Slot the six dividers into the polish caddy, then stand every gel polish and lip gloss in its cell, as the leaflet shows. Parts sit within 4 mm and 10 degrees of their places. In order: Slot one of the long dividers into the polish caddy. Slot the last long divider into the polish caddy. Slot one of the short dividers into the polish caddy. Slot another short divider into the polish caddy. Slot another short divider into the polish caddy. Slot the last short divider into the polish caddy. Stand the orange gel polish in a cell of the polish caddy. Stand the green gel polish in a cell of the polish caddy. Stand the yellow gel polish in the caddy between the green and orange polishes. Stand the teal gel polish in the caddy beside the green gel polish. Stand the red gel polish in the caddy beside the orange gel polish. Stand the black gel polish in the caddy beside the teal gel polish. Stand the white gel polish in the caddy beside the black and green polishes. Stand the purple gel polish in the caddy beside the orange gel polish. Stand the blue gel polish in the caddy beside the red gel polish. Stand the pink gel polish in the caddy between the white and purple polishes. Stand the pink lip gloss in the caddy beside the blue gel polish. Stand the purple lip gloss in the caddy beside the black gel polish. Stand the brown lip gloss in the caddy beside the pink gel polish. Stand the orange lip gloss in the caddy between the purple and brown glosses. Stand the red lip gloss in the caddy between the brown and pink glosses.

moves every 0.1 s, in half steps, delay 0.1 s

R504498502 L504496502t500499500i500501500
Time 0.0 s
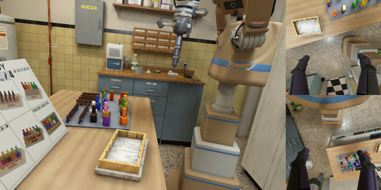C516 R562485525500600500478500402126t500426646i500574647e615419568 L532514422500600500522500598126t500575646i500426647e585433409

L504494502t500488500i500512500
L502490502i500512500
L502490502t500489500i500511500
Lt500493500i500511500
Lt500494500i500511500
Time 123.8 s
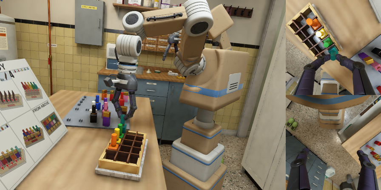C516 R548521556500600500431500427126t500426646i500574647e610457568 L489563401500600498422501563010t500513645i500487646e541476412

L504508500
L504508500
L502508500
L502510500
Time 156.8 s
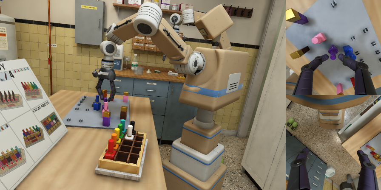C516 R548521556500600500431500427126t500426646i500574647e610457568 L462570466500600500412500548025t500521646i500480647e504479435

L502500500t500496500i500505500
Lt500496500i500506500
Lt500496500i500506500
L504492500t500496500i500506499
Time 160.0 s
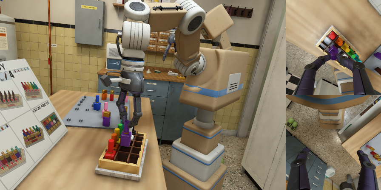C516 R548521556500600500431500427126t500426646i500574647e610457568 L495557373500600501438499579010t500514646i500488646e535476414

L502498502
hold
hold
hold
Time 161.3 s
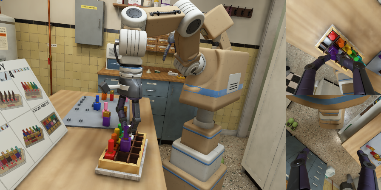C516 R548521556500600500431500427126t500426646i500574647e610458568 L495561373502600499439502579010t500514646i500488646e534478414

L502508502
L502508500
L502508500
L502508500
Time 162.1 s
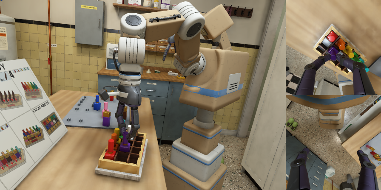C516 R548521556500600500431500427126t500426646i500574647e610458568 L494566374502600499439502579010t500514646i500488646e534480412

L502508500
L502508500
L504504500
hold
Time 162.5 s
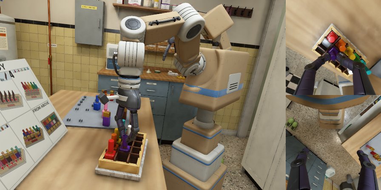C516 R548521556500600500431500427126t500426646i500574647e610458568 L494568373502600499439502579009t500514646i500487646e534481411

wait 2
Lt500491496i500513495
L502496502t500499500i500501500
L502494502t500502500i500498500
L502488502t500504500i500497500
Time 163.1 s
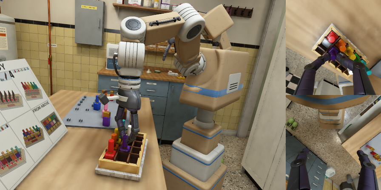C516 R548521556500600500431500427126t500426646i500574647e610458568 L494568373502600499439502579013t500515646i500485647e534481411

L502470502
L500450510
L490442534t500499500
L477444564500502500500t500500501i500498500
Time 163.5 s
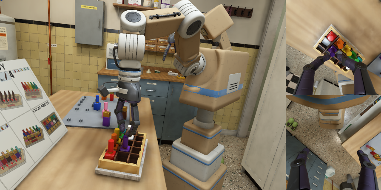C516 R548521556500600500431500427126t500426646i500574647e610458568 L493560376502600499439502579017t500518646i500484647e534476415

L467456586500504500500
L463470598502506500500t500501500
L461480605502506502500
L461488603502504502500e486496508
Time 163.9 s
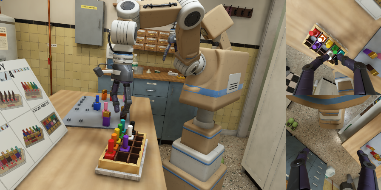C516 R548521556500600500431500427126t500426646i500574647e610458568 L485553395502600498442502582019t500518646i500482647e535470420

L459490605502504502500
L459494605502506500500
L459496607502506500500
L459498605504504502500
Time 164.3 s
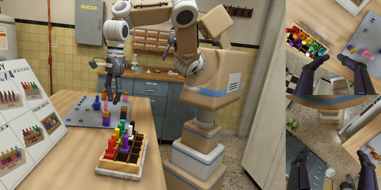C516 R548521556500600500431500427126t500426646i500574647e610458568 L476552416502600498445503584019t500518646i500482647e530469423

L459500605504504502500
L461502605502506502500
L459504605502506500500
L459504603502504502500
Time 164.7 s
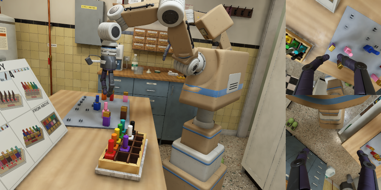C516 R548521556500600500431500427126t500426646i500574647e610457568 L466553437501600498448502586019t500518646i500482647e520470429

L459506603502504502500
L461508603502506502500
L463510600
L463512594504504502500
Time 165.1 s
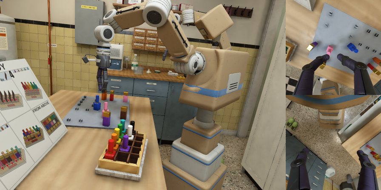C516 R548521556500600500431500427126t500426646i500574647e610457568 L458556458501600499451502587020t500518646i500482647e508470440

L467514582504504502500
L475514566502504502500
L485518544
L492520524502502502500
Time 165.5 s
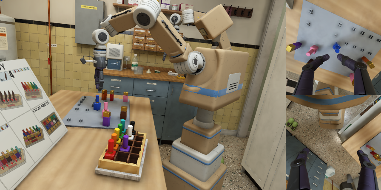C516 R548521556500600500431500427126t500426646i500574647e610457568 L451559472501600499453501588020t500518646i500482647e501472450

L498512508
hold
hold
hold
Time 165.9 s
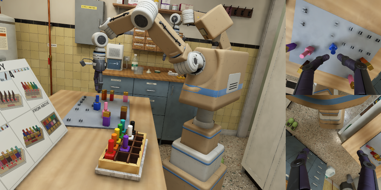C516 R548521556500600500431500427126t500426646i500574647e610457568 L451561473500600500454500589020t500518646i500482647e500473450

L502510498t500503500i500497500
L502522498
L502528498i500498500
L504526500500502502500
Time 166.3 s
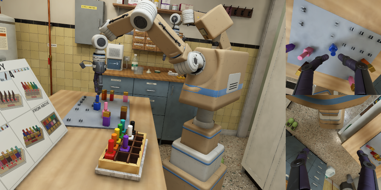C516 R548521556500600500431500427126t500426646i500574647e610457568 L450566473500600500453500589025t500521646i500479647e499475449

L504522500
L504514500
hold
hold
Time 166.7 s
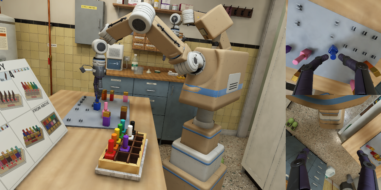C516 R548521556500600500431500427126t500426646i500574647e610457568 L451569473500600500454500589025t500521646i500479647e498477449

hold
L502498500t500495500i500506500
L502500500
Lt500495500i500506500
L504498500t500495500i500506499
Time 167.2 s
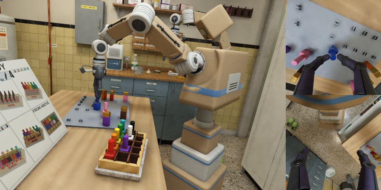C516 R548521556500600500431500427126t500426646i500574647e610457568 L450570473499600500454500589015t500516646i500484647e498477449

Lt500495500i500506499
L504492500t500498499i500505498
L504478498t500492496i500514494
L504458496t500487493i500522489
L510436482500498500500t500484492i500524488
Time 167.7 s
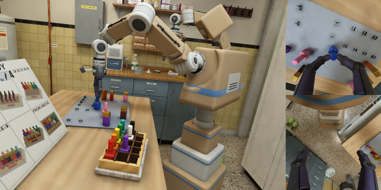C516 R548521556500600500431500427126t500426646i500574647e610457568 L450568473499600500454500589011t500515646i500487646e499476448

L518420464t500485493
L527422438500496500500i500523489
L535428418
L539442403498496498500
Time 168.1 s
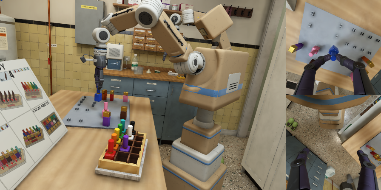C516 R548521556500600500431500427126t500426646i500574647e610457568 L453555466499600500453499588010t500514645i500487646e506470445

L541450397498496498500e545486457
L543460397498494498500e545490459
L545464393498494498500
L545468393498494500500
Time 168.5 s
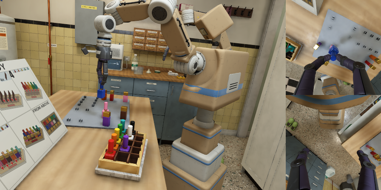C516 R548521556500600500431500427126t500426646i500574647e610457568 L462544443499600501450499586010t500514645i500487646e520466433

L543470393498496500500
L545474391498496500500
L545478391496496498500
L545482391496494498500
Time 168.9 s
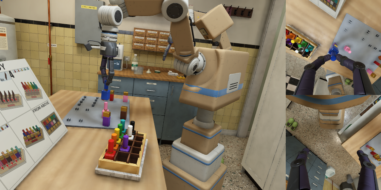C516 R548521556500600500431500427126t500426646i500574647e610457568 L471539422499600501447498585010t500514645i500487646e529464429

L545484389498494498500
L543486391498494500500
L543490389
L545494389496496500500
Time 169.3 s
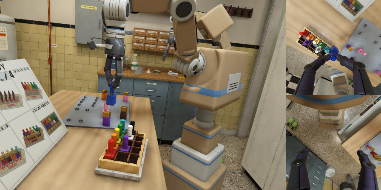C516 R548521556500600500431500427126t500426646i500574647e610457568 L478537402500600501444499583010t500514645i500487646e530464428

L545500389498494500500
L543508391498494500500
L543520391
L537540408496496498500
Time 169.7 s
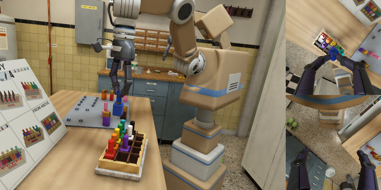C516 R548521556500600500431500427126t500426646i500574647e610457568 L488538377499600501440499580010t500514645i500487646e525471423

L531558428
L519568456498498500500
L510568480
L502554498
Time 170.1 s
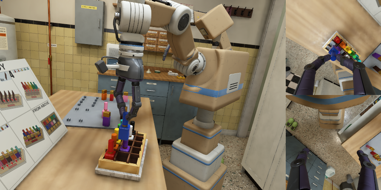C516 R548521556500600500431500427126t500426646i500574647e610457568 L494550364500600501439499579010t500514645i500487646e526480416

L502538502
L502516502
Lt500490496i500516493
Lt500494498i500510496
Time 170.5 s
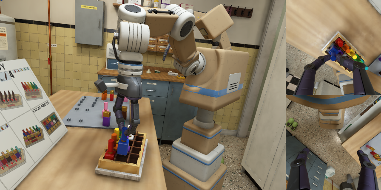C516 R548521556500600500431500427126t500426646i500574647e610457568 L493557364500600500439500579010t500514645i500487646e527481414

hold
L504498500
hold
L504500502498500500500
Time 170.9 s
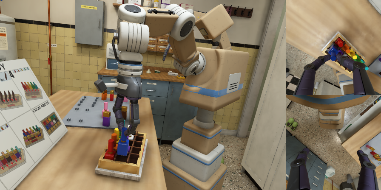C516 R548521556500600500431500427126t500426646i500574647e610457568 L493557364500600500439500579011t500514646i500487646e527481414

L504500502
L504504502
L504508502
L504510502
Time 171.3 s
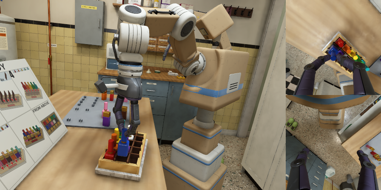C516 R548521556500600500431500427126t500426646i500574647e610457568 L493558364500600499439501579011t500514646i500487646e528481414

L504508500
L504508502
L504508504
L504506502
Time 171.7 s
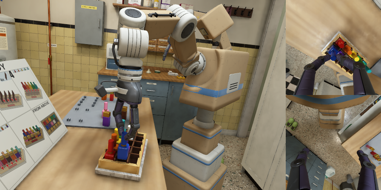C516 R548521556500600500431500427126t500426646i500574647e610457568 L494561364500600499439500579011t500514646i500487646e529482413

L504506500
L502508500
L500510502
L502510502
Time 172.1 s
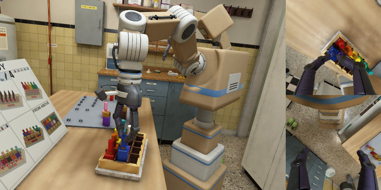C516 R548521556500600500431500427126t500426646i500574647e610457568 L494563364500600499439501579011t500514646i500487646e529483412

L504508502
L504508500498500502500
L502508502
L502510502
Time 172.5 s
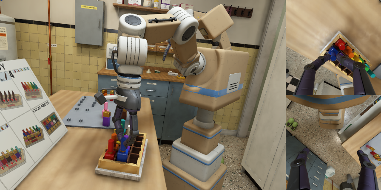C516 R548521556500600500431500427126t500426646i500574647e610457568 L493566364499600499439501579011t500514646i500487646e530484411

L504508500
L504508500
hold
L502500502
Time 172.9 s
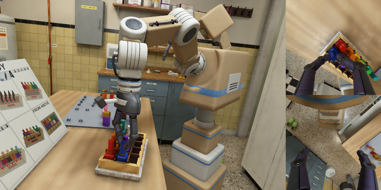C516 R548521556500600500431500427126t500426646i500574647e610457568 L493568364499600498439501579011t500514646i500487646e530485410

Lt500492497i500513496
Lt500493497i500510496
Lt500494498i500509497
Lt500498499i500504499
L504498502t500501500i500499500
L504496502t500503500i500497500
L504490502t500503500
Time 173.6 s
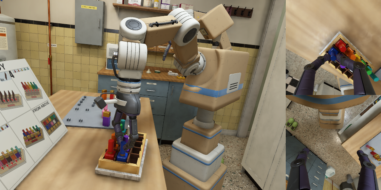C516 R548521556500600500431500427126t500426646i500574647e610457568 L493568364499600498439501579013t500515646i500485647e530485410

L502472502
L502454506t500501500
L496442528
L489442554502498500500i500499500
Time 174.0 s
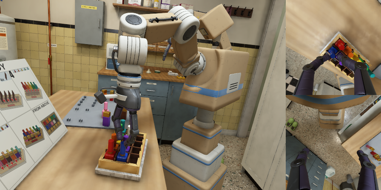C516 R548521556500600500431500427126t500426646i500574647e610457568 L493562365499600498439501579018t500518646i500483647e531480413

L479452578502496500500
L475468592502496498500i500499500
L473480600502496498500e510482512
L473486600502496500500
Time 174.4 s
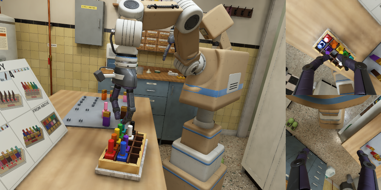C516 R548521556500600500431500427126t500426646i500574647e610457568 L488554382500600498437501578019t500518646i500483647e534473418

L473492600502496500500t500501500
L471494604502496500500
L471498606504496500500
L471500604504496500500
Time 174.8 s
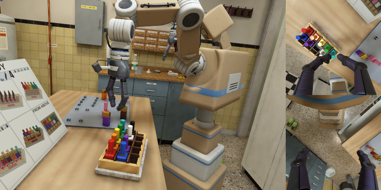C516 R548521556500600500431500427126t500426646i500574647e610457568 L481552402500600498435501576019t500519646i500482647e534471419

L473502600502496500500
L473504602502496500500
L473508602504496500500
L471508602504494500500
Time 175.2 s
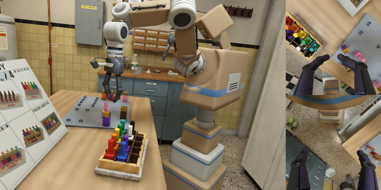C516 R548521556500600500431500427126t500426646i500574647e610457568 L474553423500600499433501574020t500519646i500482647e528472421

L473510596
L475514592502496502500
L479516580
L485518564502498500500
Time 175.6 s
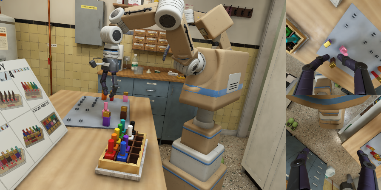C516 R548521556500600500431500427126t500426646i500574647e610457568 L468557443500600499431501572020t500519646i500482647e518473426

L491520542502498500500
L496520524
L500512508
hold
